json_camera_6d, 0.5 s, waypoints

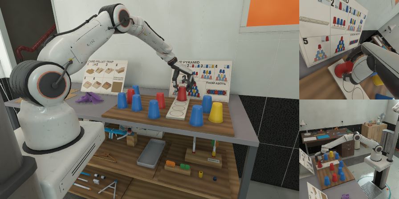R 222 -72 1104, 2 94 33, 99 -7 14, 51, tips 21 28 176, 34 100 178, 9 100 178, -14 59 82, -30 58 74. Base. Camera 1214, -3 -94 -34
{"arm": {"position": [0.222, -0.072, 1.104], "rotation": [-0.156, -0.322, 0.934, 0.987, -0.072, 0.140], "gripper": 0.051, "thumb": [0.021, 0.028, 0.176], "index": [0.034, 0.100, 0.178], "middle": [0.009, 0.100, 0.178], "ring": [-0.014, 0.059, 0.082], "little": [-0.030, 0.058, 0.074]}, "base": [0.000, 0.000, 0.000]}

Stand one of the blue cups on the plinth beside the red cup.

{"arm": {"position": [0.221, -0.106, 1.081], "rotation": [-0.160, -0.328, 0.931, 0.987, -0.074, 0.144], "gripper": 0.089, "thumb": [0.021, 0.012, 0.177], "index": [0.034, 0.121, 0.178], "middle": [0.009, 0.121, 0.178], "ring": [-0.014, 0.057, 0.093], "little": [-0.030, 0.056, 0.082]}, "base": [0.000, 0.000, 0.000]}
